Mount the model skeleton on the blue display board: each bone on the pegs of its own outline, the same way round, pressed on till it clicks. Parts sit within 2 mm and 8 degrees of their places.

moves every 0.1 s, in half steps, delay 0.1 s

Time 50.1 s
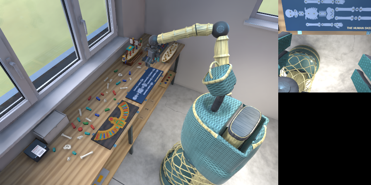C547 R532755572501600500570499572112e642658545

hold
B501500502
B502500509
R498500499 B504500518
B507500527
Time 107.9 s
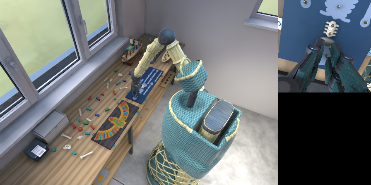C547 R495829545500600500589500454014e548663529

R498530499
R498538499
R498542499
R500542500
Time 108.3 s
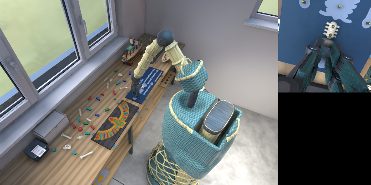C547 R495830545500600502589501454014e545665527

hold
R500542500
hold
R500526500
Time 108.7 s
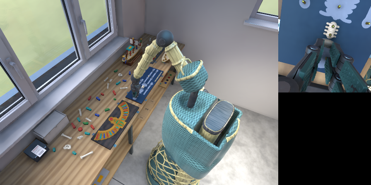C547 R495830545501600503589501454014e544665526

R500496500
R492468504492496504500e542484530
R478442509495492502500e549478528
R455444520497488501540e533488527
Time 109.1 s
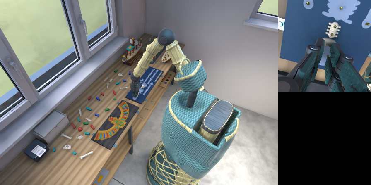C547 R494826546500600501589500455014e548663527

R426464535500482500540e504512531
R408484544500480500540e482530538
R403494546500480500530
R403498546499480502500
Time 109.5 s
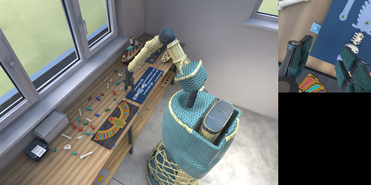C547 R478819554500600500595500467059e550665534

R400500547499480502500
R402500548502480501500e461556537
R402500548502480501500
R403500546501480503500
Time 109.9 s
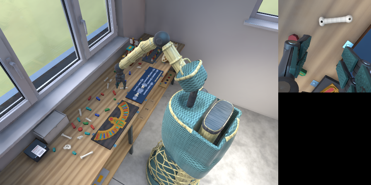C547 R457819564501600500598499482060e542676543

R403502546501482503500
R405502545501482503500
R411500542501482503500e460570522
R423504536501484503500e461568520
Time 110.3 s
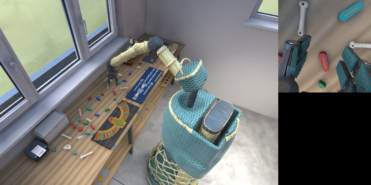C547 R436819575500600500600500496060e533691548

R439512529501486503500
R455516518502490501500
R471516511
R483512505499498502500
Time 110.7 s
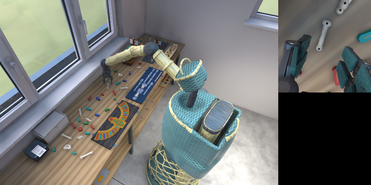C547 R424821580501600500600499505060e525704551

hold
R500500500
R500498500502500501500
hold
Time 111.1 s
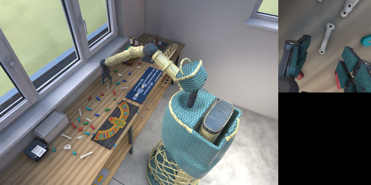C547 R422822581500600500600500506060e524706552

R499506502
R499516508
R498528512500502500473
R497536514500504500500
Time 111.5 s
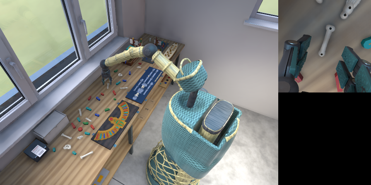C547 R422825582500600500600500506060e523707552

R499538510500502500467
R501538504
R500536500
R500528500
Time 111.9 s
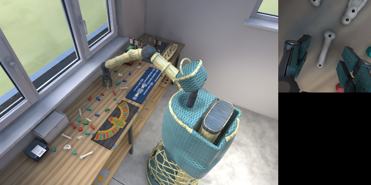C547 R422833584500600500600500504059e521713553

R501518498
R501512498
Re501506504
R500506500
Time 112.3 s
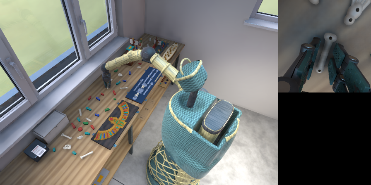C547 R422836584500600500600500504026e520715553

hold
R500506500500500500487
hold
hold
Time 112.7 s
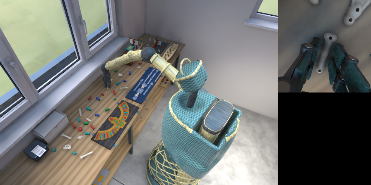C547 R422836584500600500600500504023e520716554

hold
R498502499
R498492499500500500495
R498476499
R500452500
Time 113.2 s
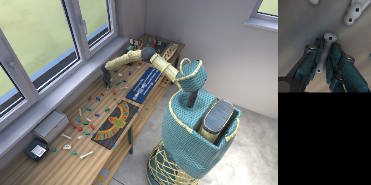C547 R422836584500600500600500504017e520716554

R501440498
R501458498
hold
R500502500500500500500
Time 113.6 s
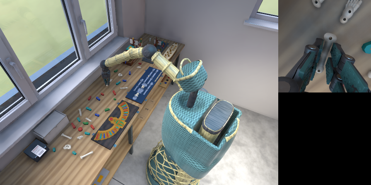C547 R422826584500600500600500504017e522710552

hold
R502496501
R513486498500504500500
R531476496500508500500
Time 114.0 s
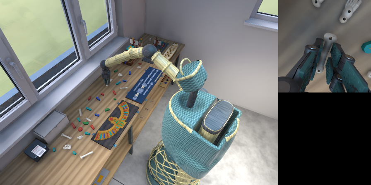C547 R422826584500600500600500504017e523710552

R558464493500514500500e545438505
R581462488500518500500
R596476487498518499500
R605492486498520499500
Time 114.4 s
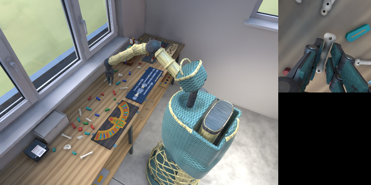C547 R434820583499600501600501495017e531697552

R609500486499520497500
R609500486501520498500e555438494
R607500485501520498500
R607500487499520497500
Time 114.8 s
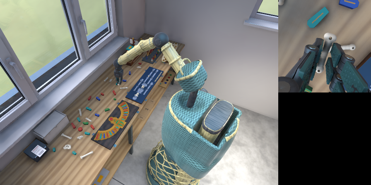C547 R457819579499600501598501480017e544682551

R600500489498520499500
R593500489498518499500
R584500490499516497500
R574500490501514498500e535472491
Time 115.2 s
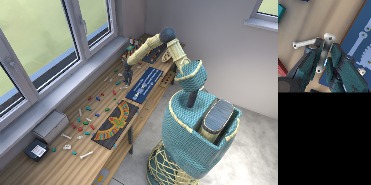C547 R479819577499600500594501466017e554671548

R560504492501512498500e527480495
R551512495499510497500e517488495
R535520498499508497500e503498499
R520526497500508500500
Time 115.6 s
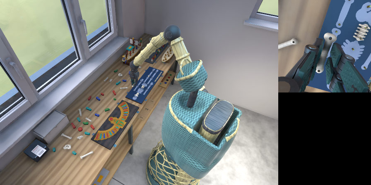C547 R493820575500600500590500457017e560666547

R510524497
R503516499
hold
R500502500
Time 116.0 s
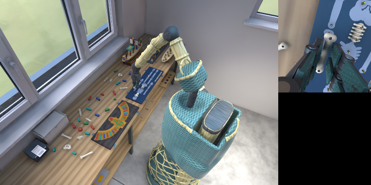C547 R495825574500600500589500454017e559668547

hold
hold
R500508500
R500518500500498500500
R498522499
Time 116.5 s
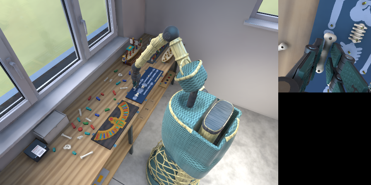C547 R496826574500600500589500454017e558668547

R498520499
R500514500
R500510500
R500508500
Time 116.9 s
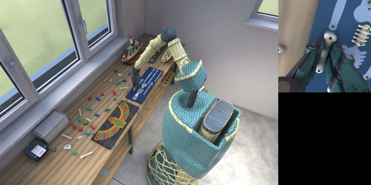C547 R495830574500600500589500455017e555671549

R500508500
R500506500
R501506498
hold
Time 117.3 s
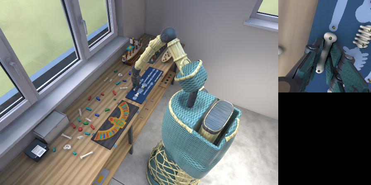C547 R495832575500600500589500455017e555672549

hold
hold
R500500500500500500510
R500500500500500500506
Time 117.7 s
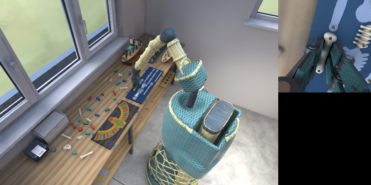C547 R495832574500600500589500455017e554672549

hold
hold
R500496500
R500478500
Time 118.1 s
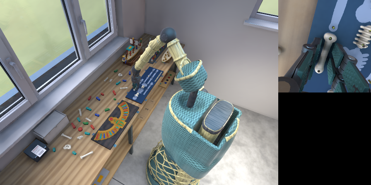C547 R495832574500600500589500455023e554672549

R500460500
R501466498
hold
R498500499
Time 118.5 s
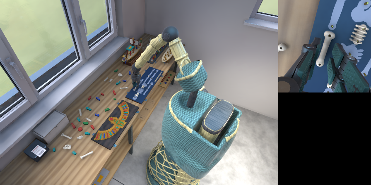C547 R496826574500600500589501455023e557669547

R497500501500500500477
R500498500
hold
hold
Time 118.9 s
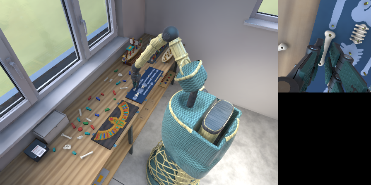C547 R495826574500600500589501455002e557668547

R500502500
R501512498e497508509
R500524500
R500534500
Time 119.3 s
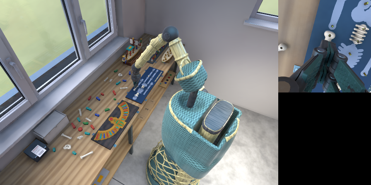C547 R495827574500600500589501455000e557669548

R500534500
R501536498
R501546498
hold
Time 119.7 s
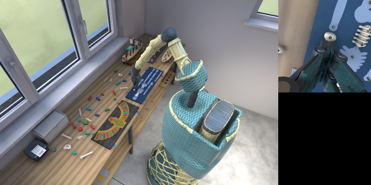C547 R495830575498600500589501455000e556671550

R501546498
hold
hold
R501514498
